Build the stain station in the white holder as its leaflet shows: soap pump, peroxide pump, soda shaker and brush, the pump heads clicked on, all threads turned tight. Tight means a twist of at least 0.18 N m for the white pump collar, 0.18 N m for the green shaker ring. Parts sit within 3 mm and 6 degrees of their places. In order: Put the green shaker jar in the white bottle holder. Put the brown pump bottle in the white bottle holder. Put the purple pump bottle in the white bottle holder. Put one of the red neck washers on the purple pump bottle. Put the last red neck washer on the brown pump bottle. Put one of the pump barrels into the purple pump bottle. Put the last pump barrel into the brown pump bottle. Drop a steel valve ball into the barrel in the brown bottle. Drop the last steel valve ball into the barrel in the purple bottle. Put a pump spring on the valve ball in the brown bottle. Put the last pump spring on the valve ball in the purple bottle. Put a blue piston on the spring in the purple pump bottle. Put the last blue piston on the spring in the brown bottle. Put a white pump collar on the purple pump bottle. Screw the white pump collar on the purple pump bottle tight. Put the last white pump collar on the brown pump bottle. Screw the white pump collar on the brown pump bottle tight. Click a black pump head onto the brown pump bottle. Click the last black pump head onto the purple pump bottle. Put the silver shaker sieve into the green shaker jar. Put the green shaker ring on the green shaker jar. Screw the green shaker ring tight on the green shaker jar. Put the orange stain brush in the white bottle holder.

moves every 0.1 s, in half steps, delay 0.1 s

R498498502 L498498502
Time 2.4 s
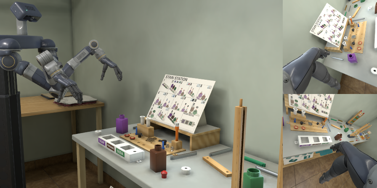C509 R411571631500600500598500481096t515488623i521606624m504606625r487607622l472604602e381566692 L451557741500600500402500519096t515512623i521394624m504394625r487393622l472396602e375554719

B500499501
B500495505
B500489510
B501484515
B501479519
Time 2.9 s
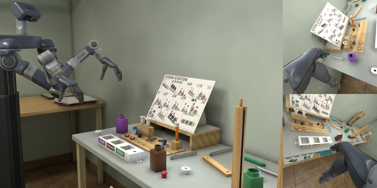C509 R413571630500600500599500483096t515488623i521606624m504606625r487607622l472604602e382566690 L451557742500600500401500517096t515512623i521394624m504394625r487393622l472396602e375553716

B501474523
B501469528
B502465533
B502460537
R498500498 L498500498 B502456540
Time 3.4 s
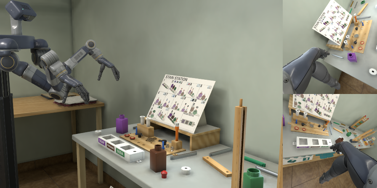C509 R421571625500600500600500493096t515488623i521606624m504606625r487607622l472604602e383566683 L447557740500600500400500507096t515512623i521394624m504394625r487393622l472396602e375553709

B503452544
B504449547
B504445551
B504442553
B504439556
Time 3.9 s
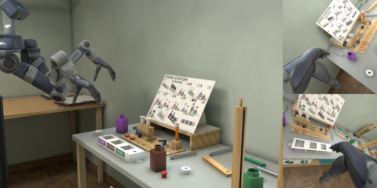C509 R437571618500600500599500513096t515488623i521606624m504606625r487607622l472604602e390566666 L440557735500600500401500487096t515512623i521394624m504394625r487393622l472396602e376554689

B504437558
B505435560
B505434562
B505432563
B505431564
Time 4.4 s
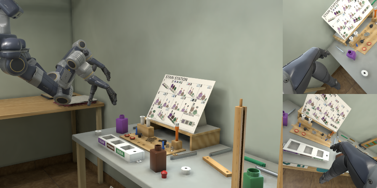C509 R458571614500600500594500535096t515488623i521606624m504606625r487607622l472604602e400566649 L434557728500600500406500465096t515512623i521394624m504394625r487393622l472396602e381554669

B506430564
B506431564
B506431564
B505432564
B505432563
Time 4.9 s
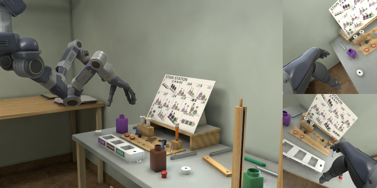C509 R480571615500600500582500557096t515488623i521606624m504606625r487607622l472604602e416566636 L429557720500600500418500443096t515512623i521394624m504394625r487393622l472396602e392554650

B505434561
B505436559
B504438557
B504440555
B504443552
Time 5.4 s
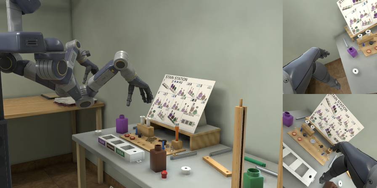C509 R500571620500600500567500574096t515488623i521606624m504606625r487607622l472604602e432566626 L426557712500600500433500426096t515512623i521394624m504394625r487393622l472396602e406554635

B504447549
B503450546
B502454543
B502458539
B502462535
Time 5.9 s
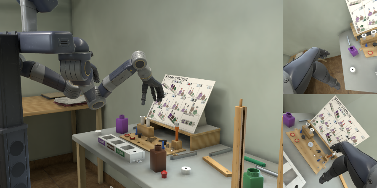C509 R512571627500600500555500584096t515488623i521606624m504606625r487607622l472604602e443566622 L426557705500600500445500416096t515512623i521394624m504394625r487393622l472396602e416554627

B502467531
B501472526
B501476522
B501481517
B501487513
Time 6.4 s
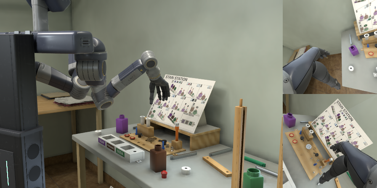C509 R521571632500600500546500589096t515488623i521606624m504606625r487607622l472604602e454566620 L426557701500600500454500411096t515512623i521394624m504394625r487393622l472396602e426554622

B500492508
hold
hold
hold
hold
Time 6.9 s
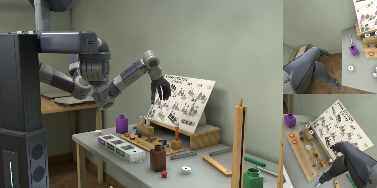C509 R521571633500600500544500590096t515488623i521606624m504606625r487607622l472604602e455566620 L425557701500600500456500410096t515512623i521394624m504394625r487393622l472396602e427554622

hold
hold
hold
Ri501500500r500492501l500499501
Ri502500500m501500500r500462496l502480507
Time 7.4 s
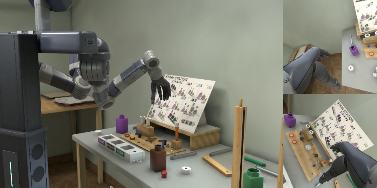C509 R521571633500600500544500590096t515488623i521606624m504606625r487607622l472604602e455566620 L425557701500600500456500410096t515512623i521394624m504394625r487393622l472396602e427554622

Rm502500500r502437471l505448498
Ri502500500m502500500r502446450l507437471
Rr502473451l505458452
Rr501495472
Rl500500482
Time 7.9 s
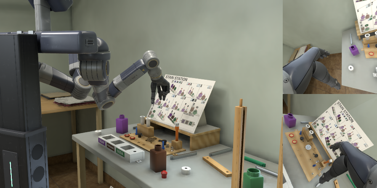C509 R521571633500600500544500590096t515488623i524605624m506606625r490540569l478538565e455566620 L425557701500600500456500410096t515512623i521394624m504394625r487393622l472396602e427554622

hold
Rr500500499l501500498
R502494500
R510490499504502497500
R520484499505504493500e518504496
R528476500505506491500e527508494
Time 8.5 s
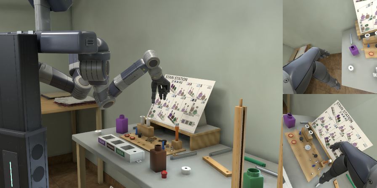C509 R522570633500600501545499589096t515488623i524605624m506606625r490540567l479539560e456566621 L425557701500600500456500410096t515512623i521394624m504394625r487393622l472396602e427554622

R536470499507508491500e535506493
R544466496509510489500e541504492
R550460495510510487500e547504490
R554456495510510487500e552506485
R557450490512512484500e558506480
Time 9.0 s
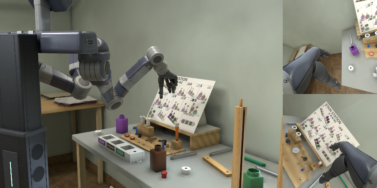C509 R534562634510599507551488585096t515488623i524605624m506606625r490540567l479539560e466567619 L425557701500600500456500410096t515512623i521394624m504394625r487393622l472396602e427554622

R559448488512512484500e563508473
R561448486510512485500e566508469
R560448482510512485500e567508461
R560450478510512485500e569508454
R557456476508512485500e567508447
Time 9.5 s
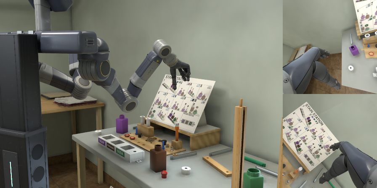C509 R553547630527595515558471576096t515488623i524605624m506606625r490540567l479539560e488568609 L426557701500600500456500410096t515512623i521394624m504394625r487393622l472396602e427554622

R557462476506510485500e566508439
R557470474502508488500e563506431
R557480472499506490500e561502425
R556492468497506492500e554502420
R553504463497506496500e547504415
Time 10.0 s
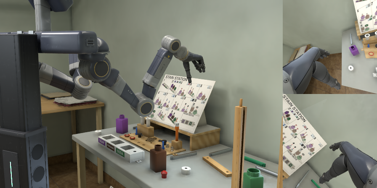C509 R569539625538592515560464571096t515488623i524605624m506606625r490540567l479539560e502569594 L426557701500600500456500410096t515512623i521394624m504394625r487393622l472396602e427554622

R553516457496506501500e540502410
R552528451495508505500e534502407
R551540445495508507500e524500406
R548550437495510509500e515500405
R543558430493510511500e508500406
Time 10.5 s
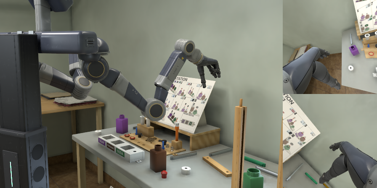C509 R584545612536593507566469569096t515488623i524605624m506606625r490540567l479539560e513569569 L426557701500600500456500410096t515512623i521394624m504394625r487393622l472396602e427554622

R538566422496512515500e502498411
R531568417498514516500e494498414
R525570414498516516500e489498419
R519570413498516516500e486496425
R513568414500516518500e483496432
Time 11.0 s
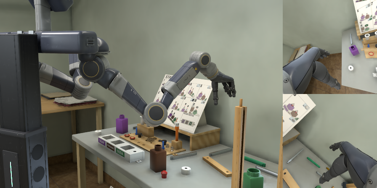C509 R595564591523597500577482561096t515488623i524605624m506606625r490540567l479539560e513569545 L426557701500600500456500410096t515512623i521394624m504394625r487393622l472396602e427554622

R507566416502516518500e480496440
R501562421502516516500e479496446
R496554426502516514500e477498453
R493548434502514512500e479498461
R493540444501512510500e481496466
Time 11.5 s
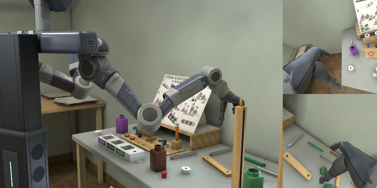C509 R596584567506600499588495547096t515488623i524605624m506606625r490540567l479539560e506568527 L426557701500600500456500410096t515512623i521394624m504394625r487393622l472396602e427554622

R492532453503510508500e484498474
R493524463503510506500e489498481
R493514477501506504500e492498489
R494506489e499498496
hold
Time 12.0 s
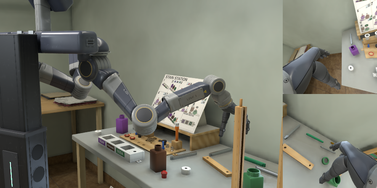C509 R595591558500600500592500540096t515488623i524605624m506606625r490540567l479539560e503568522 L426557701500600500456500410096t515512623i521394624m504394625r487393622l472396602e427553622

hold
hold
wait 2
R496494499
R494494499
hold
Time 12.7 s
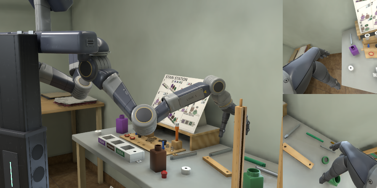C509 R595591557500600500592500540096t515488623i524605624m506606625r490540567l479539560e503568522 L426557701500600500456500410096t515512623i521394624m504394625r487393622l472396602e427554622

hold
hold
R502508484498504500500t500505501i500491501m500494500
R510520466494506499500t500512501i500485501m500488500e497508508
R515532448488510498500m500488500e496514513
R519542435485512496500t500506500i500496500m500495500
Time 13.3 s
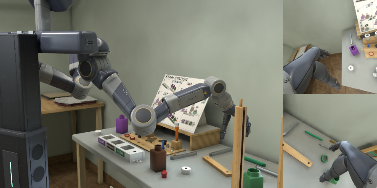C509 R596594552500600496593501537085t515496624i524593626m506598625r490540567l479539560e502570523 L425557701500600500456500410096t515512623i521394624m504394625r487393622l472396602e427553622

R522546426483514494500t500505500i500499500m500495500
R524546424483514494500t500509501i500496500r500500499l500501499
R523546428485512494500t500503500i500499500
R521544433485512494500
R515534446487510494500
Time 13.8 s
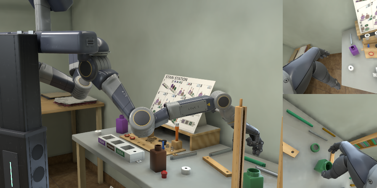C509 R603606534503599483596501526070t515505625i524589625m506591625r490540566l479539559e501571522 L426557701500600500456500410096t515512623i521394624m504394625r487393622l472396602e427553622

R511522462491508495500
R503510479
hold
R498498498
hold
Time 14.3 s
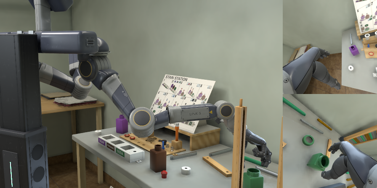C509 R606612525505597476598500520073t515503624i524591626m506591625r490540566l479540559e501571523 L425557701500600500456500410096t515512623i521394624m504394625r487393622l472396602e427553622

hold
R496496499503512496500
R496496499507526489500
R496498497512540486500
R496498497518552483500e488520514
R496498497520556483500
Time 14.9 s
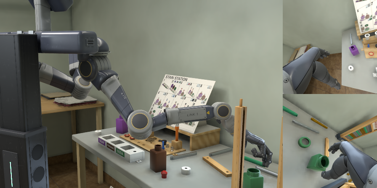C509 R606612525507598481600493503073t515503624i524591626m506591625r490540566l479540559e499574524 L426557701500600500456500410096t515512623i521394624m504394625r487393622l472396602e427553622

R496498497520558483500
R497496496522558485500
R497498496522558487500
R495498495525558489500
R496498497525558491500
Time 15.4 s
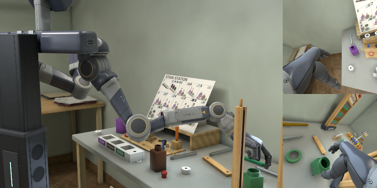C509 R606611525515599496582485444073t515503624i524591626m506591625r490540566l479540559e499579532 L426557701500600500456500410096t515512623i521394624m504394625r487393622l472396602e427553622

R497498496525558493500e524488517
R497498496524556495500
R496498497520544497500
R496496499516532498500
hold
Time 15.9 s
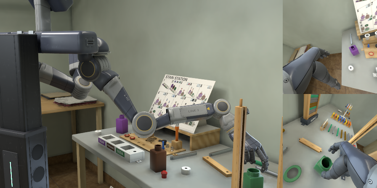C509 R606612524522597509546498411073t515503624i524591626m506591625r490540566l479540559e504576536 L426557701500600500456500410096t515512623i521394624m504394625r487393622l472396602e427554622

R498498498502504500500
hold
hold
R498498500500512500500
R496498501500526500500
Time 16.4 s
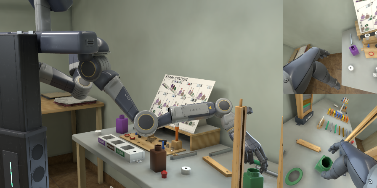C509 R606612524523597509538500408073t515503624i524591626m506591625r490540566l479540559e505575537 L425557701500600500456500410096t515512623i521394624m504394625r487393622l472396602e427554622

R496496501500530500500
R496496501500528498500
R496498501500518498500
hold
hold
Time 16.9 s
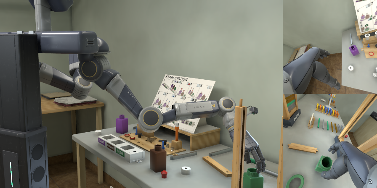C509 R606612524525597504519500402073t515503624i524591626m506591625r490540566l479540559e509573540 L426557701500600500456500410096t515512623i521394624m504394625r487393622l472396602e427554622

R498512498
R498528500
R498540500500498500500
R496542501
R496536499
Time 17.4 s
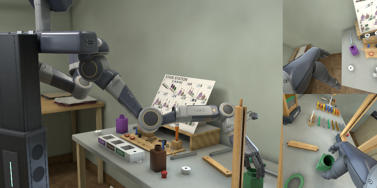C509 R606618524524597505520500402073t515503624i524591626m506591625r490540566l479540559e509573541 L426557701500600500456500410096t515512623i521394624m504394625r487393622l472396602e427554622

R496526499
R498512498
hold
hold
hold
R496500499502500500500t500506500i500496500m500495500
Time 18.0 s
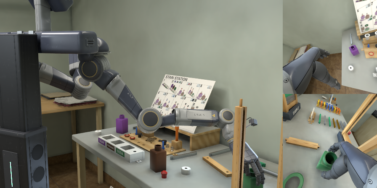C509 R606623524524597505520500402073t515503624i524591626m506591625r490540566l479540559e508574542 L426557701500600500456500410096t515512623i521394624m504394625r487393622l472396602e427554622

hold
Ri500496500m500495500
R498498500t500505500i500495500m500495500
Rt500505500m500495500
Rt500505500i500495500m500495500
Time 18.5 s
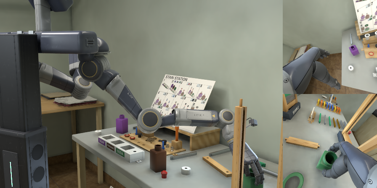C509 R606624524524597505520500402059t515510624i524584626m506584625r490540566l479540559e508574542 L426557701500600500456500410096t515512623i521394624m504394625r487393622l472396602e427554622

Rt500504500i500495500m500495500
Rt500499500i500495500m500498500
Ri499500500
R496494501500498500500t500507500i500498500m500497500
R491478505498494500500t501516499i499496500m500494499r500500497l500500498
R482462515496486501500t501519498i500492499m500492498
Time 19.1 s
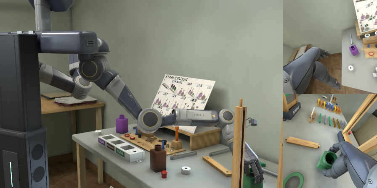C509 R606624524524597506521500402054t515511624i523581626m506580626r490540566l479540559e508574542 L426557701500600500456500410096t515512623i521394624m504394625r487393622l472396602e427554622

R463462539492466503500i499491499r500500497l501500497e457534484
R444470562488448504500t501517497i499489498m500490497r500500497e435550482
R433478574486438504500i499490499m500490498l501501498e424554490
R432484578487436506500t501518497r500500497l500500498e425546498
R434488578487436506500l500500498e432538501
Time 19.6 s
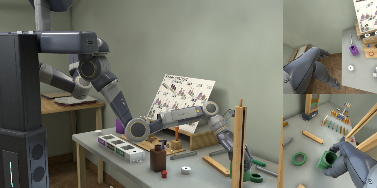C509 R593615539519598505559492419051t515513624i523579625m506579625r490540561l479540555e490587538 L425557701500600500456500410096t515512623i521394624m504394625r487393622l472396602e427553622

R435488575489434506500r500501497l500500498e433536513
R433488576491434505500e434536533
R433486576491436505500r500501498l500501498e439532541
R433488576491436505500e447524537
R433488574493434505500e455516526
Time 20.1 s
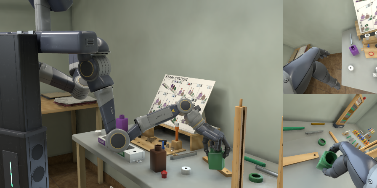C509 R576612557513599504592490463051t515513624i523579625m506579625r490541558l478540553e475595544 L426557701500600500456500410096t515512623i521394624m504394625r487393622l472396602e427554622

R431488572493434507500m500491498r500501499l500501499e461512521
R430488568495434507500e468510520
R428488566495434507500
R424488563497436506500r499501499
R421488561497434506500
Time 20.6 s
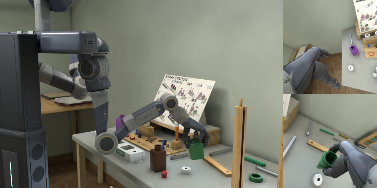C509 R556609578505600503595495530051t515513624i524579625m506579625r490542556l478542551e463598551 L426557701500600500456500410096t515512623i521394624m504394625r487393622l472396602e427554622

R419490557497434506500
R416490554499434506500
R414490550501434508500e497500494
R413488546501434508500e503498492
R411488544501436508500e505498493
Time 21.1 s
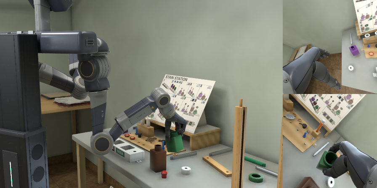C509 R535607592499600502565499576051t515513624i524579625m506579625r490542556l478542551e460599551 L425557701500600500456500410096t515512623i521394624m504394625r487393622l472396602e427554622

R409490545501434508500
R409490543503434510500
R409490545505434509500
R409490545505436509500
R409492545505436509500
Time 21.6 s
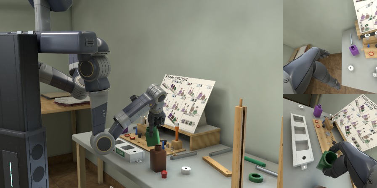C509 R511604605491600502509499600051t515513624i524579625m506579625r490542556l478542551e462599551 L425557701500600500456500410096t515512623i521394624m504394625r487393622l472396602e427554622

R409496545505436509500
R413506542507436507500
R419516539509442507500
R441528528507460507500
R468534514503478504500
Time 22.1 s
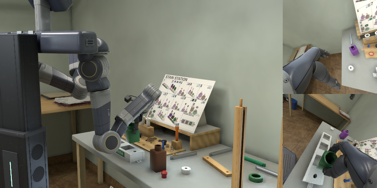C509 R487605616484599500452492587051t515513624i524579625m506579625r490542556l478542551e466598551 L426557701500600500456500410096t515512623i521394624m504394625r487393622l472396602e427554622

R486524504
R494508499502498500500
hold
hold
hold
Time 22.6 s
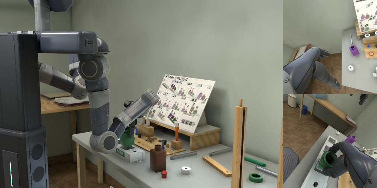C509 R483610618483598500444490582051t515513624i524579625m506579625r490542556l478542551e463599552 L425557701500600500456500410096t515512623i521394624m504394625r487393622l472396602e427554622

hold
R500500500
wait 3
R498504498
R500510498498498500500
R500512498
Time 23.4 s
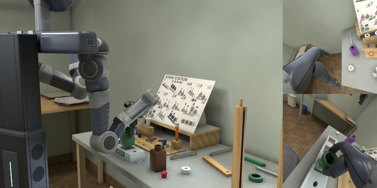C509 R483611618482598500444490582051t515513624i524579625m506579625r490542556l478542551e463599552 L425557701500600500456500410096t515512623i521394624m504394625r487393622l472396602e427554622

R497510496
R495506493
R495504491500500498500
R497504494496500499500
R498510502490500501500
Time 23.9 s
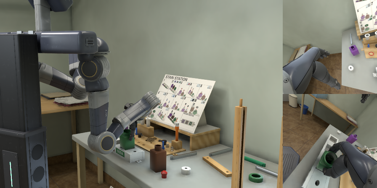C509 R483613617483599499443491582051t515514624i524580625m506579625r490542556l478542551e460599552 L425557701500600500456500410096t515512623i521394624m504394625r487393622l472396602e427554622

R501518508486500502500e539494489
R504524512484500502500e543494490
R503526510486500502500e532494496
R499526506490500501500
R498522502
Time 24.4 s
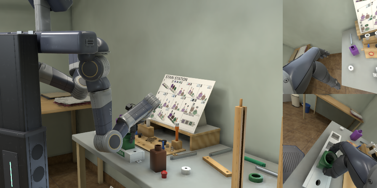C509 R484619619481597487443500582051t515514624i524580625m506579625r490542556l478542551e468598551 L426557701500600500456500410096t515512623i521394624m504394625r487393622l472396602e427553622

R498514500
R498506500500500500500
hold
hold
hold
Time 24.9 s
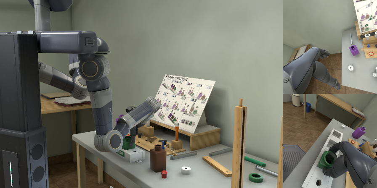C509 R484622620480597486443501582051t515514624i524580625m506579625r490542556l478542551e467598551 L425557701500600500456500410096t515512623i521394624m504394625r487393622l472396602e427554622

Rt500509499i500495499m500496499
R498500498500498500500t499500500i500499500m500499500
Rt500499500i500502500m500502500
R498494498500502500500t500498500i500503500m500503500
R498478498t500497500i500504500m500504500
R499458496502498500500t500492500i500507500m500507500r500499502l500499501
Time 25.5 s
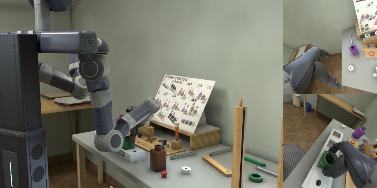C509 R484621620480597486443501582056t515511624i524582625m506582625r490542556l478542551e468598551 L425557701500600500456500410096t515512623i521394624m504394625r487393622l472396602e427554622

R508440485504486499500t500492500i500508500m500508500r500498506l500500503
R520432471508474499500r500500505l500499504e580476479
R536442451512458500500r500500503l501497504e599460458
R548462433514444500500r500500502l501498505e600448446
R551478429516438500500r500500502l501499503e591438443
